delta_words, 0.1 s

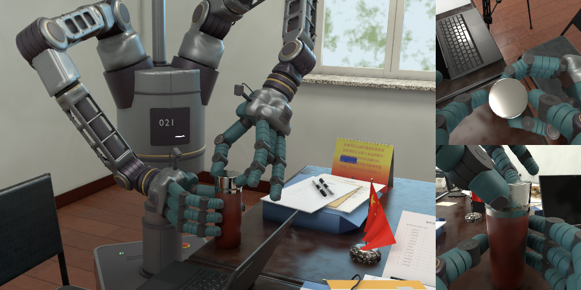R 22 472 1243, 78 9 -62, -62 1 -78, 61, tips 0 -46 231, 37 42 234, 0 43 234, -37 43 234. L 37 368 1239, -49 79 -37, -60 0 80, 67, tips 0 49 231, 37 -125 232, 0 -46 234, -37 -136 228. Camera 1319, 0 23 97, 100 -1 0

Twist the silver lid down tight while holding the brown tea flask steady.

R down 2 tipaway 0 close 15t500526492i500484496m500485496r500485496 L left 1 away 1 ccw 9 open 6t500505500i500489494m500496500r500493495
